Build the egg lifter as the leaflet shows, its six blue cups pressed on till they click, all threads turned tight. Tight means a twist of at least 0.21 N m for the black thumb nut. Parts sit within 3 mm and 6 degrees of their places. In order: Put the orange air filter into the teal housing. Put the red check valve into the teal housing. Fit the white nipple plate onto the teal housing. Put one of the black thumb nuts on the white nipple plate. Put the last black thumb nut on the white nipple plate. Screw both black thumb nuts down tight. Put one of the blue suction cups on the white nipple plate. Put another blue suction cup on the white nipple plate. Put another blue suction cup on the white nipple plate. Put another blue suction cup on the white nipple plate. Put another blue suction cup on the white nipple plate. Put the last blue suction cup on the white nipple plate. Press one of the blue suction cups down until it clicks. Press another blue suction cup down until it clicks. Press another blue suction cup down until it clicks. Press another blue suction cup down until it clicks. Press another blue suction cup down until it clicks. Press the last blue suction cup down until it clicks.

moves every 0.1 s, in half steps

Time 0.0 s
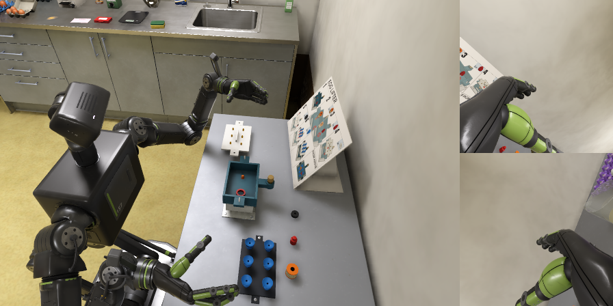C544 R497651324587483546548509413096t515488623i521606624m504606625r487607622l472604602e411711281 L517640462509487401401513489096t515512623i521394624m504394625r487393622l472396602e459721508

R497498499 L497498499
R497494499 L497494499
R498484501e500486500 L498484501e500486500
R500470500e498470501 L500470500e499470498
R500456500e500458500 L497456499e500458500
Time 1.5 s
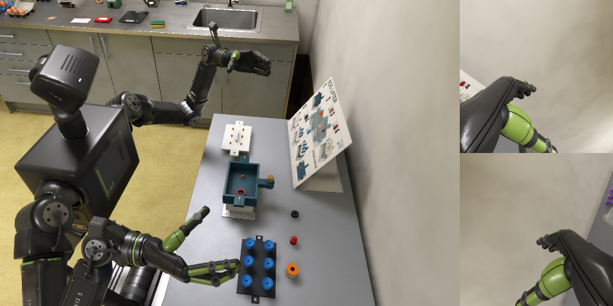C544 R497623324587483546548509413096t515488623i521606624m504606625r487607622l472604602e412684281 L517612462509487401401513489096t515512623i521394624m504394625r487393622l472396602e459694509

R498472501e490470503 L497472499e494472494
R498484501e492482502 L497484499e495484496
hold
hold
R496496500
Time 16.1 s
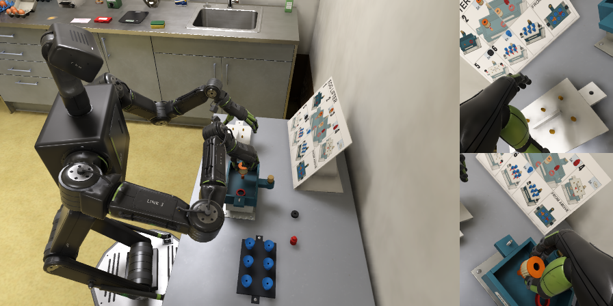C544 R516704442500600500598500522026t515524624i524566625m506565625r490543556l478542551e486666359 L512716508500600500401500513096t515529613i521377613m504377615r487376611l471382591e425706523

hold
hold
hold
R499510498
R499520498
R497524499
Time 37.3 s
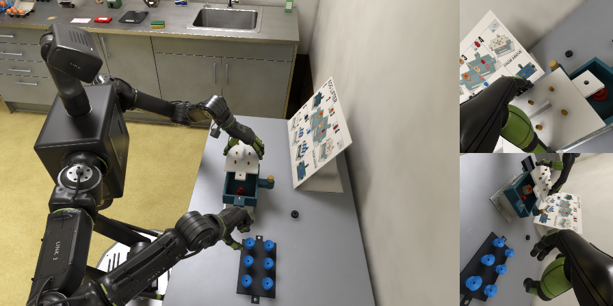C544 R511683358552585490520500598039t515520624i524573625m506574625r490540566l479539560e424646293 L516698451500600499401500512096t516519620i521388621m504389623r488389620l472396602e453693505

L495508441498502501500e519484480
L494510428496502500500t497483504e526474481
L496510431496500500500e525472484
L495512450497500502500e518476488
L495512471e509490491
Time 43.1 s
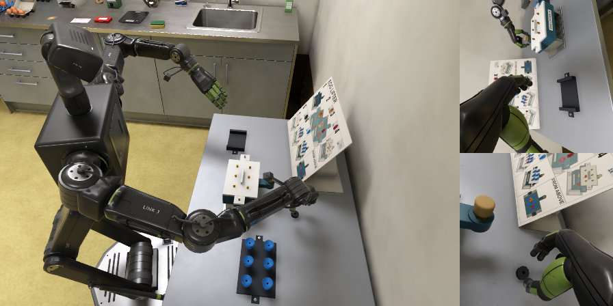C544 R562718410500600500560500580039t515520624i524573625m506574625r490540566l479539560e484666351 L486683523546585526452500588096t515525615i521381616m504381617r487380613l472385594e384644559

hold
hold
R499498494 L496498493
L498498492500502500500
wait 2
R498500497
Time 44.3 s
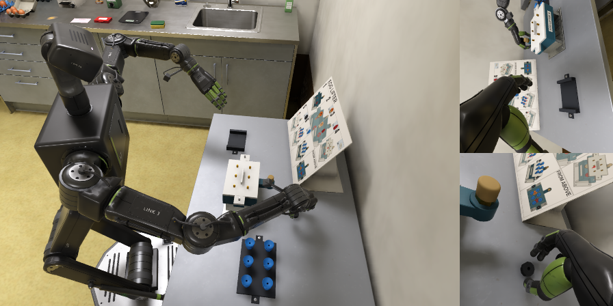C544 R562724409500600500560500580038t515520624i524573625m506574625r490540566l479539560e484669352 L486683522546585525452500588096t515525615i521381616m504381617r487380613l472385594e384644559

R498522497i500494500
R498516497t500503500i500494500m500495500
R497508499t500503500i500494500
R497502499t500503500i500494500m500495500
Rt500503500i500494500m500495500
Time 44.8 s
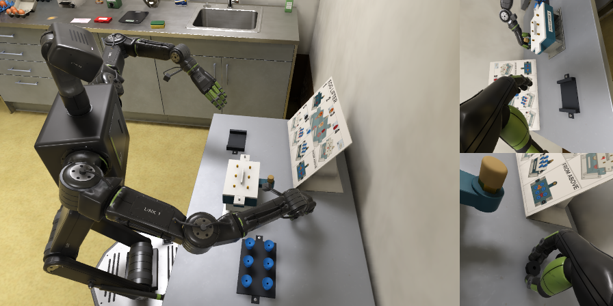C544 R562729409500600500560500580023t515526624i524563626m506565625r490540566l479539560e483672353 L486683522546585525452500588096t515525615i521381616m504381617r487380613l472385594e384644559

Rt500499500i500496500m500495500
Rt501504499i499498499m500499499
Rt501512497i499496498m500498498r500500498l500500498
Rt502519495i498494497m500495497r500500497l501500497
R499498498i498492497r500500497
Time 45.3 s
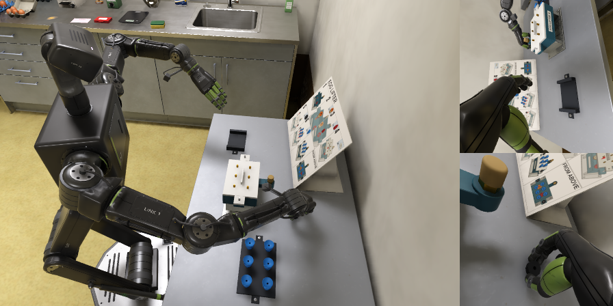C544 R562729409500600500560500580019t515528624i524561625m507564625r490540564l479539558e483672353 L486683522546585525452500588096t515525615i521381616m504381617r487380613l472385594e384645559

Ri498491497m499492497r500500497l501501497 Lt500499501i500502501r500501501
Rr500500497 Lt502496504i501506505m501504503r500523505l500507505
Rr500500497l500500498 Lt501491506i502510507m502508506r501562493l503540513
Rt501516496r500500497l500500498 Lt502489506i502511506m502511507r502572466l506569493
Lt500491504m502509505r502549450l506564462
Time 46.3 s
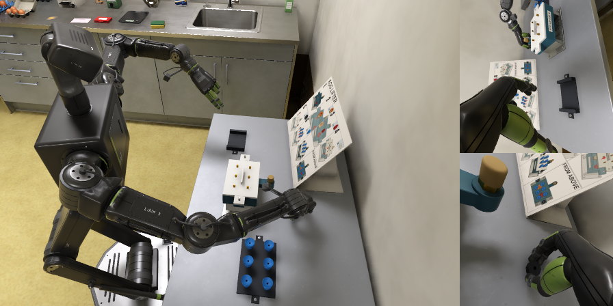C544 R562729409500600500560500580019t515528624i523561625m506563625r490541557l478541552e483671353 L486683522546585525452500588096t515511623i523395625m506395625r490460567l479461560e384644559

R495430503500484500500 Lt500488501i500511501m500512500
R485408511500474500500t500516496r500502499l500501499e512454498 Lt500489500i501510500m500512500
R474402524500468500500 Lt500491499i501509499m500512500
R462406535501466502500 L496496497t500489500i500510500m500512500
R455412546501464502500 Lt500488500i500510500m500512500
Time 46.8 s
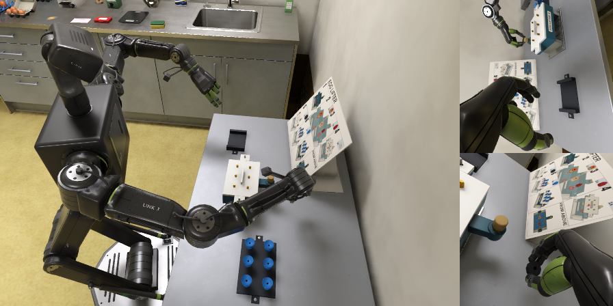C544 R557706415500600500539500592019t514528624i523561625m506563625r490543556l478542551e486661353 L486683522546585525452500588063t515493624i524414626m506415625r490460566l479461560e384645559

R448422554500464500500 Lt500488500i500511500m500512500
R442432560500464500500 Lt500490500i500510500m500505500
R436442566501464502500 Lt500498500i500505500m500504500
R432450568501464502500e510476534 Lt500498500i500503500
R430462571500464500500 Lt500496499i500504499m500505499
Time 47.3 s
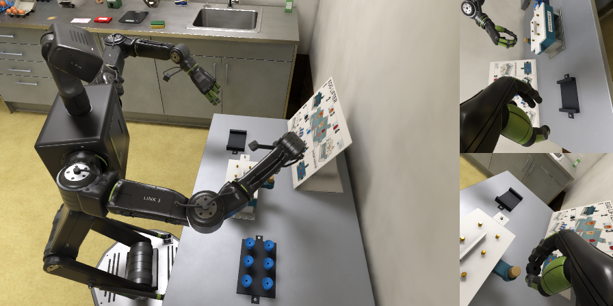C544 R543690430500600500508500600019t514528624i523560625m506563625r490543556l478542551e488654359 L486683522546585525452500588040t515481625i524426626m506426626r490460566l479461560e384645559

R427472575500464500500 Lt500498500i500501500m500501500
R426486576501464502500
R428500572501466502500 Li500499500
R437518563501470502500
R449532552500474500500t501516495i499493498m500493498
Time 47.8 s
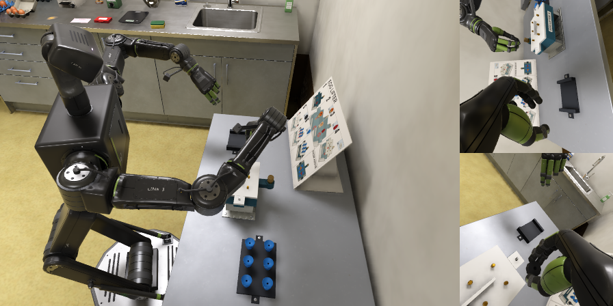C544 R522687453500600500472500596019t514528624i523560625m506563625r490543556l478542551e489655371 L486683522546585525452500588037t515479625i524427625m506428625r490460566l479461560e384645559

R466536530500480500500
R483528514503486501500
R493514504
R496504497500498500500
R498498497e500488500
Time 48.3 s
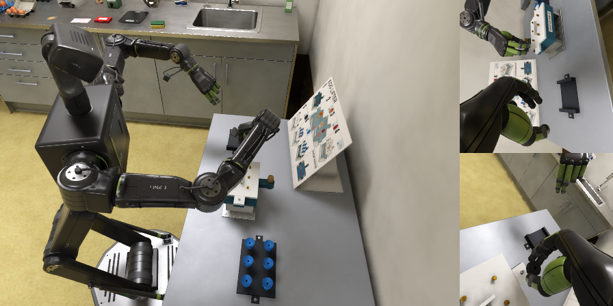C544 R517694458499600500461500592019t514529624i524561625m506564625r490543556l478542551e488659376 L486683522546585525452500588037t515479625i524427625m506428625r490460566l479461560e384645559

Re501488502
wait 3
L499498498
hold
hold
R496508497502500499500
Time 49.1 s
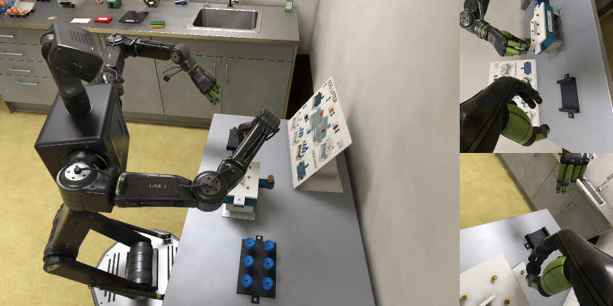C544 R517694458500600500461500592019t514529624i524561625m506564625r490543556l478542551e489657376 L486683522546585525452500588037t515479625i524427625m506428625r490460566l479461560e384645559

R495520496
R495522496502500499500
R498518497
R499516498i499492497m500491496
R499514498
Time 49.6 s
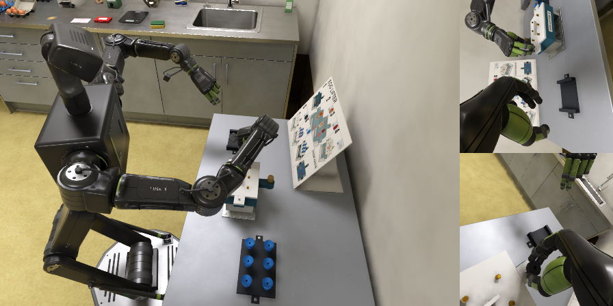C544 R517699458500600501461499592019t514529624i524561625m506564625r490543556l478542551e488661374 L486683522546585525452500588037t515479625i524427625m506428625r490460566l479461560e384645559

R498510497
R498506497
R498504497
R498506497
R499506498
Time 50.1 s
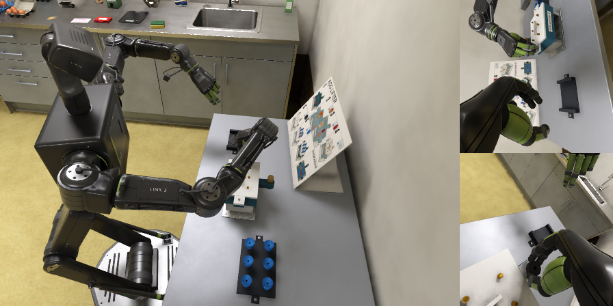C544 R517702458500600501461499592019t514528624i524560625m506564625r490543556l478542551e488662374 L486683522546585525452500588037t515479625i524427625m506428625r490460566l479461560e384645559

R499504498
hold
hold
R500500496500506500500t502516496
R503502496498514501500
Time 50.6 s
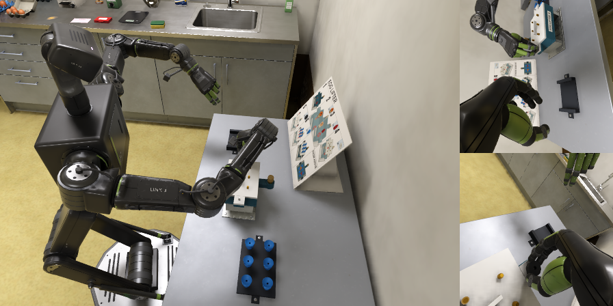C544 R517703458500600501463499593019t514528624i524561625m506564625r490543556l478542551e488663374 L486683522546585525452500588037t515479625i524427625m506428625r490460566l479461560e384645559

R502502495498526501500
R500502496499538498500
R500502496499560498500
R500502496500578500500
R500502496500584500500
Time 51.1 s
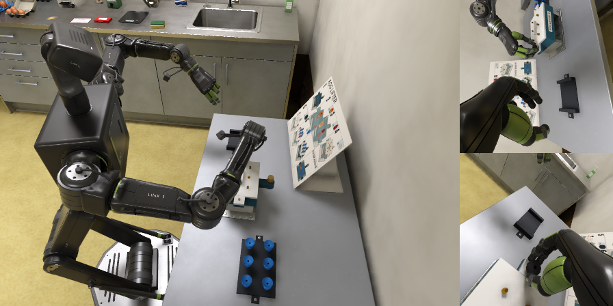C544 R517703458500600500508500600019t514529624i525561625m506564625r490543556l478542551e488663365 L486683522546585525452500588037t515479625i524427625m506428625r490460566l479461560e385645559

R500502496500584500500
R500502496500586500500
R499502494500588500500
R497502495500588500500
R497502495498580501500
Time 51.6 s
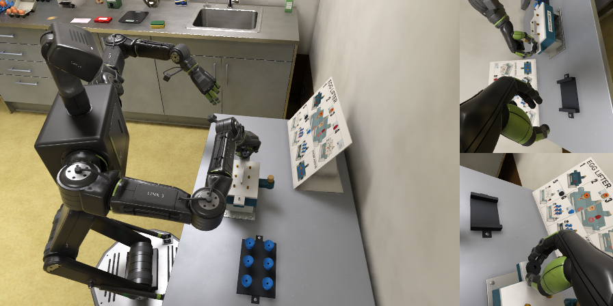C544 R517703458500600501572499569019t514529624i525562625m506565625r490543556l478542551e488661365 L486683523546585525452500588037t515479625i524427625m506428625r490460566l479461560e385645559

R497502495498568501500
R497502495499548498500
R497502495499528498500
R497502495498514501500
hold
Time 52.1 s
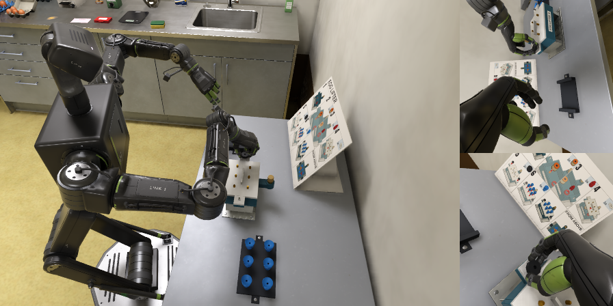C544 R517703458500600501596499529019t515529624i525562625m506564625r490543556l478542551e488661373 L486683522546585525452500588037t515479625i524427625m506428625r490460566l479461560e385645559

hold
R498498497500500500500
hold
hold
hold
R498498497
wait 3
Rt502514496i498492498 L501498493500498500500
R498500497t501507498i499496499m500496498 L512500473495490503500
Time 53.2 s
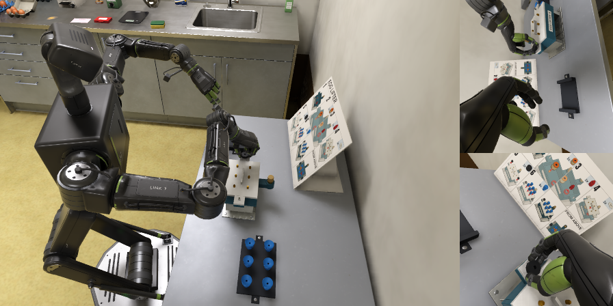C544 R517702458500600501596500529019t515529624i524562625m506564625r490543556l478542551e488661373 L486683522545585526451500587037t515479625i524427625m506428625r490460566l479461560e385645559

R497502495t500499500i500501500m500501500 L525502450491482508500
Rt500498500i500502500m500502500 L534504433487474510500
R498496492t500499500i500501500 L538504424487470510500
R498474485498498501500t500498500i500502500m500502500 L538502421485468511500
R498450471500496500500t500495500i500507500m500505500r500499501l500499501 L538500421485468511500
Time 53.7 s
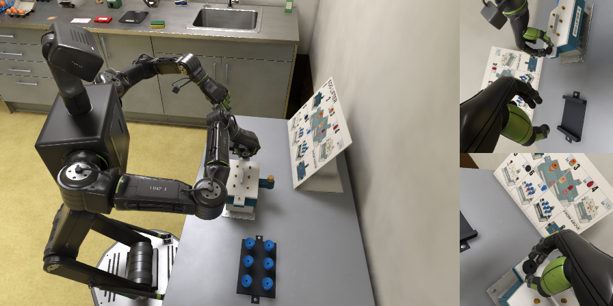C544 R518699456500600500595500530025t515527624i525566626m506568625r490543556l478542551e488661372 L496685503530592523430505571037t515479625i524427625m506428625r490460566l479461560e409667555

R498452439500492500500t500493500i499509499m500506500r500498503l501498503 L537502419484470509500
R499466411500488500500i499507499m500505500r500497505l501498506 L536502420484470509500
R500482397500486500500i499503500r500499506l500499503e484494394 L537502422485468511500
R500492397500486500500l500500502e476496396 L539504423485468511500
R500496397501486502500r500499503l500500502e467496397 L538508424484470509500
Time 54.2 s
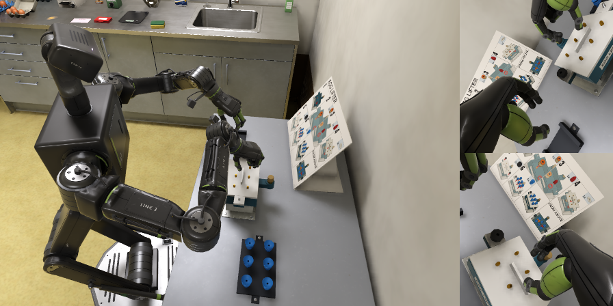C544 R518693431500600500591499541038t515520624i524574625m506574625r490541563l478540556e485657348 L507687481515598516411506546037t515479625i524427625m506428625r490460566l479461560e436676540

R500500397501486502500r500499503 L537510427484470509500
R500502397500488500500r500500502 L537510427485468511500
R498504398500488500500r500500502l500500502 L535514428485470511500
R499506400500486500500 L531518437486474508500
R501508399500486500500r500500501l501500501 L525522450488476507500
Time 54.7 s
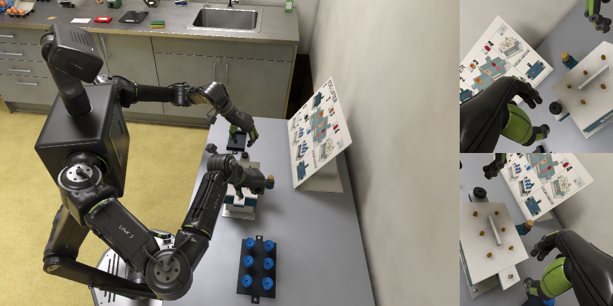C544 R518695403500600500585499552038t515520624i524574625m506574625r490540566l478540559e471658321 L516692462502600504402501519037t515479625i524427625m506428625r490460566l479461560e452680521

R501510399500488500500l501499501 L515522466491482505500
R500510402500488500500 L508516482494490501500
R498512402500486500500 L502508495496496500500
R500514402498486501500 L498502501
R502516401498488501500 L499498503500500500500
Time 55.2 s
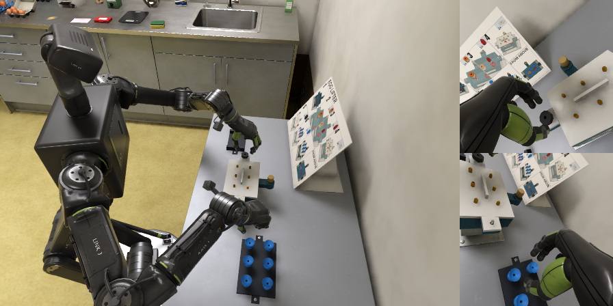C544 R519699374500600500578500562038t515520624i524574625m506574625r490540566l479539560e451656304 L518695458500600500401500512037t515479625i524427625m506428625r490460566l479461560e454683516

R500518402500488500500 L499498503
R501520403500486500500
R501520403499486498500
R499524404499486498500
R499528404500486500500
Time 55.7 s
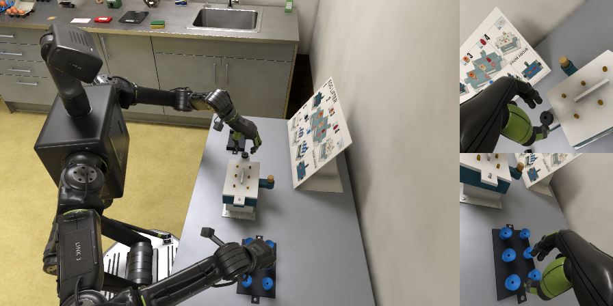C544 R519706347500600501570499572038t515520624i524574625m506574625r490540566l479539560e437652297 L518695458500600500401500512037t515479625i524427625m506428625r490460566l479461560e454683516

R500532406498486501500 L497498502
R500534410497488499500
R498536423499488498500
R497536437500490500500
R499532457500492500500
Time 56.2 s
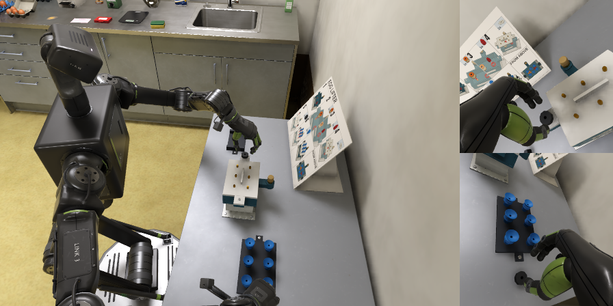C544 R520716325500600501562499578038t515520624i524574625m506574625r490540566l479539560e434653296 L518695458500600500401500512037t515479625i524427625m506428625r490460566l479461560e454683516

R499522478
R498510492497498499500
R497502499
hold
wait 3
R497496504 L497498504
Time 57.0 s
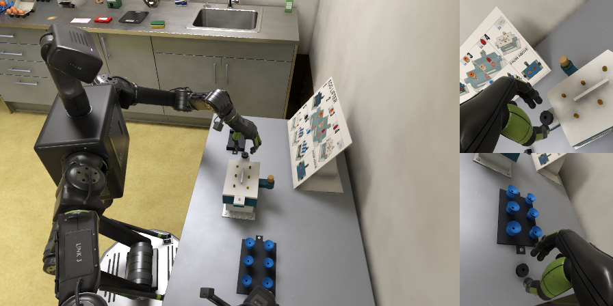C544 R520719323500600500561500579038t515520624i524574625m506574625r490540566l479539560e435654296 L518695458500600500401500512037t515479625i524427625m506428625r490460566l479461560e454683516

R498496505 L498498505
R498496505
hold
hold
R497510502
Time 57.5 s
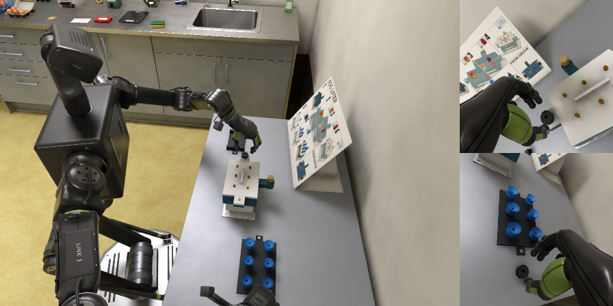C544 R520719324500600500561500579038t515520624i524574625m506574625r490540566l479539560e435654296 L518695458500600500401500512037t515479625i524427625m506428625r490460566l479461560e454683516

R496524500e508502502
R496530500e514506504
R498530501t500504500i500495500m500495500e514506504
R497528502500498500500e512510505
R498518501t500504500i500494500m500495500
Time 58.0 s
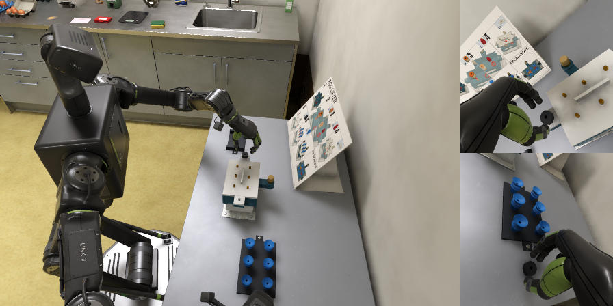C544 R520727324500600500560500580032t515523624i524570626m506570625r490540566l479539560e437655297 L518695458500600500401500512037t515479625i524427625m506428625r490460566l479461560e454683516

R497514502500500500500t500503500i500494500m500495500
R497508502t500503500i500494500m500495500
R498502501t500503500i500494500m500495500
Rt500503500i500494500m500495500
Rt500499500i500498500m500499500
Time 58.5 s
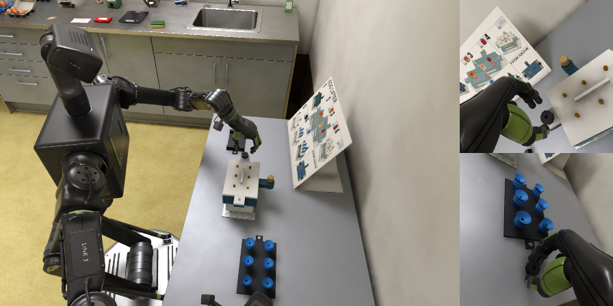C544 R520730324500600500560500580022t515526624i524562626m506563625r490540566l479539560e437656297 L518695458500600500401500512037t515479625i524427625m506428625r490460566l479461560e454683516

Rt501507499i499497499m500498499r500500499l500500499
Rt501514497i499495498m500496498r500500497l500500497
Rt502518495i499493497m499493497l501500497
R497494504r500500497
R497470511500494500500t502517495i498491497m499491497r500500497l501501498
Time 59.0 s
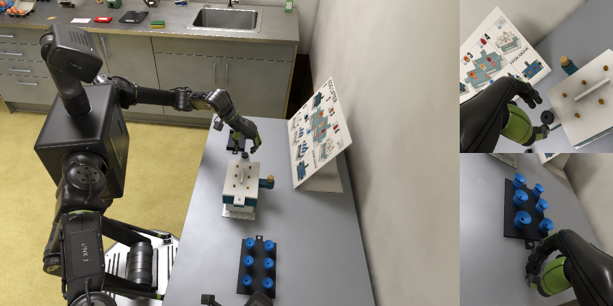C544 R520729324500600500560500580019t515528624i524561625m506563625r490540563l479539557e437656297 L518695458500600500401500512037t515479625i524427625m506428625r490460566l479461560e454683516

R497442523500486500500r500500497l500500498
R494432547500478500500r500500497l500500498
R491432569500470500500r500500497l500500498
R490438584500468500500
R489446586500468500500t501517495r500501498l500501498
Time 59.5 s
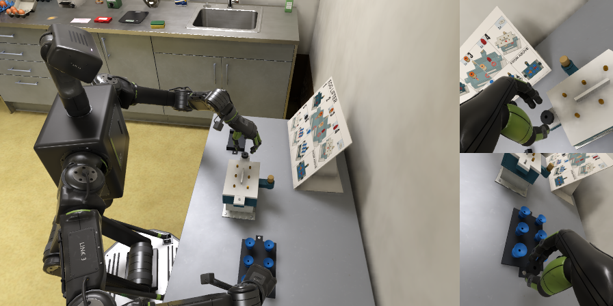C544 R518713338500600500541500591019t515528624i523561625m506563625r490540559l479540553e439654298 L518695458500600500401500512037t515479625i524427625m506428625r490460566l479461560e454683516

R490452588500468500500
R489454591500468500500
R490456593500468500500r499501499l500501499e551502526
R489460595501468502500e553500530
R489462595500468500500
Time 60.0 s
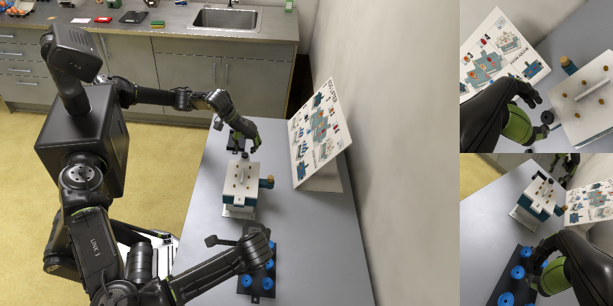C544 R516701363500600500511500599019t515528624i523561625m506563625r490541557l478541552e451655304 L518695458500600500401500512037t515479625i524427625m506428625r490460566l479461560e454683516

R489466595500468500500r500501499l500501499
R488468598502468499500
R487472596501470502500
R488474598500470500500t500516495r500502499
R487480596502470499500e560494563
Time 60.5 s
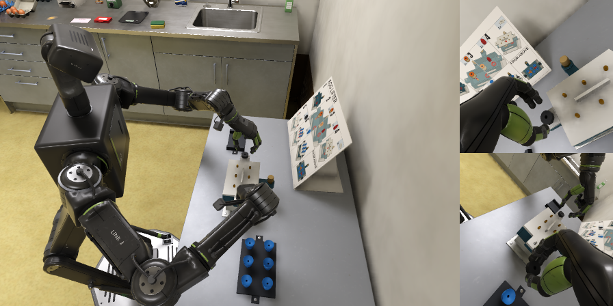C544 R514694389500600500481500598019t515528624i523561625m506563625r490542556l478542551e467657317 L518695458500600500401500512037t515479625i524427625m506428625r490460566l479461560e454683516

R489490586502472499500
R491498574500476500500
R493506552500482500500
R494510531500490500500
R496508514
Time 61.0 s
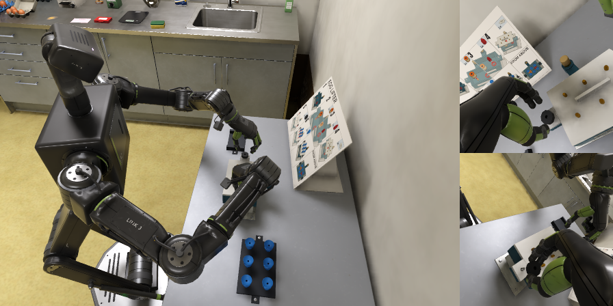C544 R512694407500600500462500592019t514528624i523561625m506563625r490543556l478542551e477657329 L518695458500600500401500512037t515479625i524427625m506428625r490460566l479461560e454683516

hold
R497498499
hold
hold
R498498501500498500500
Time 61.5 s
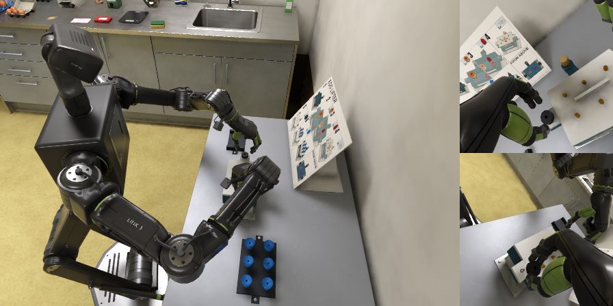C544 R512694407500600500461500592019t514528624i523561625m506563625r490543556l478542551e477657330 L518695458500600500401500512037t515479625i524427625m506428625r490460566l479461560e454683516

R496502500502498499500 L497504502
R489508501503500496500t502517496m500491496 L496512500
R489514501504500495500 L496520500
R494518501 L496522500e492506507
R498518501 L497522499
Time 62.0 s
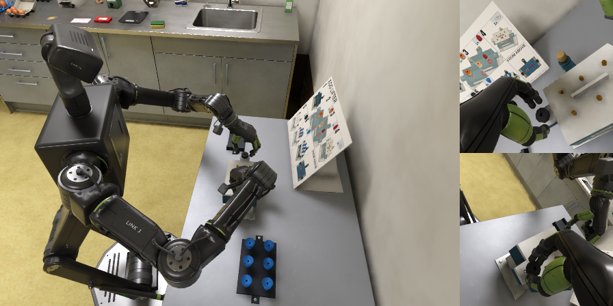C544 R511698407502600502461498592019t514528624i523561625m506562625r490543556l478542551e475659328 L518700458500600500401500512037t515479625i524427625m506428625r490460566l479461560e453684517

R498514501 L498518501
R497510502 L498516501
R497508502 L498510501
R498506501 L498506501
R497506499
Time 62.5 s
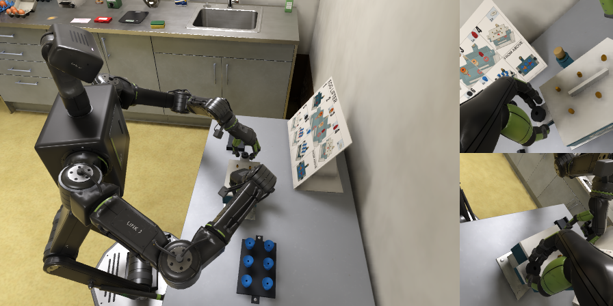C544 R511701407502600503461498592019t514528624i523561625m506562625r490543556l478542551e475661328 L518704458500600500401500512037t515479625i524427625m506428625r490460566l479461560e451686517

R497504499
R498504501
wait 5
R499498498
hold
hold
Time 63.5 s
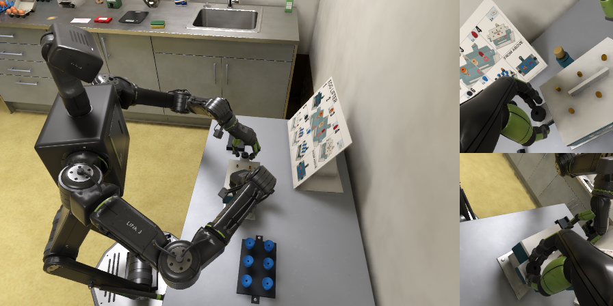C544 R511703407502600502461498592019t514528624i523561625m506563625r490543556l478542551e475662328 L518704458500600500401500512037t515479625i524427625m506428625r490460566l479461560e451686517

R501500497497506502500t502519494i499491497m500489495
R503500498495512503500t503520493i499490497m500488495
R503500498497522502500
R501500497498532501500i498489497
R500500496500550500500
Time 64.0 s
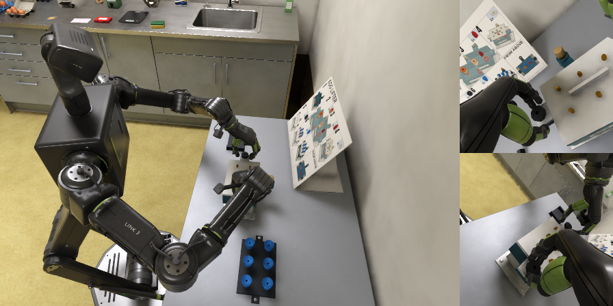C544 R511703407500600500480500598018t516529624i524561626m506563625r490543556l478542551e474661326 L518704459500600500401500512037t515479625i524427625m506428625r490460566l479461560e451686517

R500500496499568498500t501519494e474484462 L497498499
R500500496499578498500
R500500496500582500500 Lt500495500i500503500m500504500
R500500496500584500500 L500498500500502500500t500494500i500505500m500505500
R498502497500584500500e492504493 L500498500500506500500t500494500m500505500
